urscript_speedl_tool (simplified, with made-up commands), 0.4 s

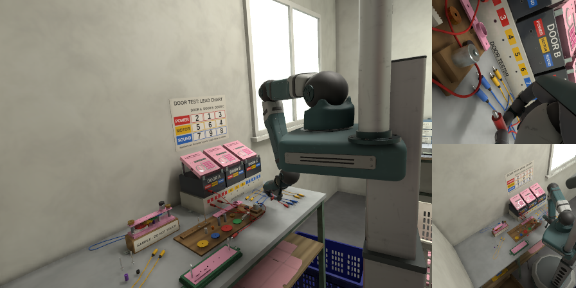R 232 483 1054, 24 88 40, -62 -18 76, 0, tips 17 36 106, 18 57 109, 6 45 63. Camera 527, -2 18 98, 99 10 0

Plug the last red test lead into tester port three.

speedl(in_tool([-0.002, -0.040, -0.013, 0.04, 0.97, 1.56]), a=5)
rq_move(255)
set_thumb([0.001, 0.015, -0.008])
set_index([0.002, -0.012, -0.007])
set_middle([0.000, 0.000, 0.000])
